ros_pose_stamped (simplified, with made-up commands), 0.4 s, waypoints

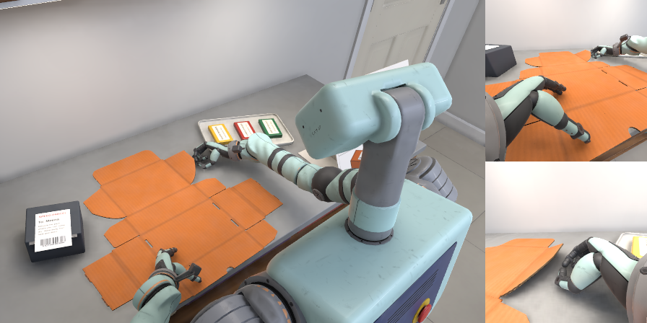R 689 -182 804, 13 81 -57, 99 -7 14, 0, tips 15 28 91, 16 44 92, 5 37 63. L 388 72 819, 1 -73 -68, -100 -1 -1, 81, tips 13 11 103, 18 -89 104, 4 -90 105. Base. Camera -118 450 1669, 54 -56 -63, -66 -75 10
right_pose: {position: {x: 0.6886, y: -0.1817, z: 0.8037}, orientation: {x: -0.625, y: -0.629, z: -0.376, w: 0.268}}
right_gripper: {position: 0.0000}
right_thumb: {thumb_x: 0.0146, thumb_y: 0.0280, thumb_z: 0.0909}
right_index: {index_x: 0.0161, index_y: 0.0438, index_z: 0.0920}
right_middle: {middle_x: 0.0052, middle_y: 0.0367, middle_z: 0.0625}
left_pose: {position: {x: 0.3876, y: 0.0722, z: 0.8191}, orientation: {x: 0.650, y: -0.646, z: 0.286, w: 0.279}}
left_gripper: {position: 0.0806}
left_thumb: {thumb_x: 0.0130, thumb_y: 0.0105, thumb_z: 0.1032}
left_index: {index_x: 0.0178, index_y: -0.0890, index_z: 0.1043}
left_middle: {middle_x: 0.0040, middle_y: -0.0905, middle_z: 0.1049}
base: {forward: 0.0000, left: 0.0000, turn_left: 0.000}

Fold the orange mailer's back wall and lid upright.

right_pose: {position: {x: 0.6880, y: -0.1805, z: 0.8012}, orientation: {x: -0.631, y: -0.622, z: -0.374, w: 0.274}}
right_thumb: {thumb_x: 0.0150, thumb_y: 0.0352, thumb_z: 0.0910}
right_index: {index_x: 0.0163, index_y: 0.0430, index_z: 0.0918}
right_middle: {middle_x: 0.0052, middle_y: 0.0368, middle_z: 0.0629}
left_pose: {position: {x: 0.3830, y: 0.0730, z: 0.8034}, orientation: {x: 0.652, y: -0.641, z: 0.288, w: 0.284}}
left_thumb: {thumb_x: 0.0129, thumb_y: 0.0098, thumb_z: 0.1035}
left_middle: {middle_x: 0.0023, middle_y: -0.0880, middle_z: 0.1053}
base: {forward: -0.0001, left: 0.0000, turn_left: 0.000}
